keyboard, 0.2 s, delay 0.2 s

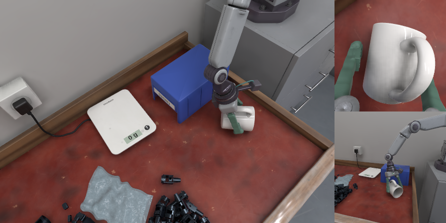R 187 675 415, 42 91 -5, -14 1 -99, 90. Camera 716, -5 83 55, 100 6 0

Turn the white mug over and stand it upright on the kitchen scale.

> d2 r2 i1 j8
